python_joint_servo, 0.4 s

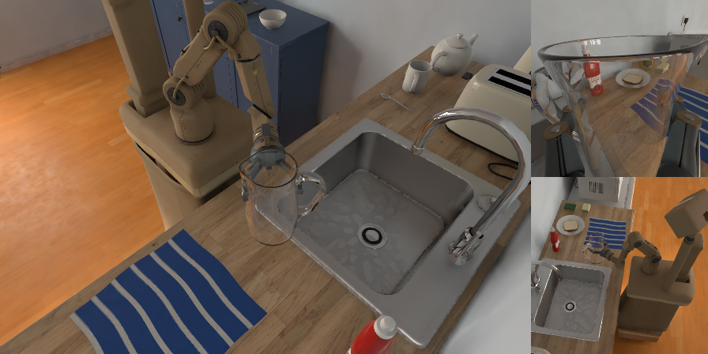R joints -23 30 137 -143 90 -127, 437 -50 191, 78 -60 -15, -61 -79 -2, 95, tips 0 -53 123, 10 55 123, -10 58 122. Torso joints 509. Camera 742 -354 724, -49 45 -75, 69 72 -1
arm.servo_j([-0.407, 0.517, 2.395, -2.498, 1.568, -2.222])
arm.gripper.move(0.095)
arm.move_thumb(0.000, -0.053, 0.123)
arm.move_index(0.010, 0.055, 0.123)
arm.move_middle(-0.010, 0.058, 0.122)
torso.move(0.509)

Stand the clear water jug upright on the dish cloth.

arm.servo_j([-0.086, 0.552, 2.332, -2.538, 1.524, -2.229])
arm.gripper.move(0.081)
arm.move_thumb(0.000, -0.022, 0.124)
arm.move_index(0.010, 0.029, 0.125)
arm.move_middle(-0.010, 0.030, 0.125)
